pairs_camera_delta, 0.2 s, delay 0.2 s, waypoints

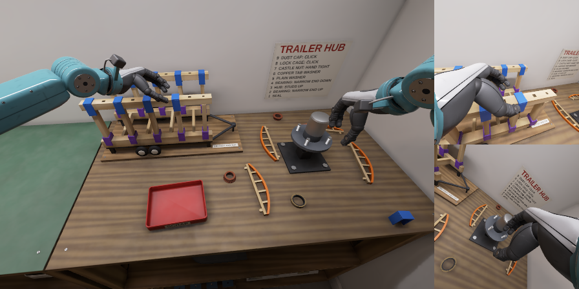R 305 -33 479, 0 70 72, 6 -72 69, 50, tips 15 14 124, 21 79 126, 4 79 125. L -158 -156 580, 73 37 57, 15 74 -66, 51, tips 15 -13 124, 22 -79 125, 4 -79 125. Base. Head 3 46. Camera 560, 0 -70 -72

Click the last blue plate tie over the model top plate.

R: position x=+3 y=+3 z=+0 rotation rx=+0.2 ry=+0.5 rz=+0.9 grip=+4 thumb thumb_x=+0 thumb_y=-3 thumb_z=+0 index index_x=+0 index_y=+3 index_z=+0 middle middle_x=+0 middle_y=+3 middle_z=+0 | L: position x=-4 y=+0 z=-4 rotation rx=-0.1 ry=+0.1 rz=+0.1 thumb thumb_x=+0 thumb_y=+0 thumb_z=+0 index index_x=+0 index_y=+0 index_z=+0 middle middle_x=+0 middle_y=+0 middle_z=+0 | base forward=+0 left=+0 turn_left=+0.0 | head pan=-0.5 tilt=+0.0
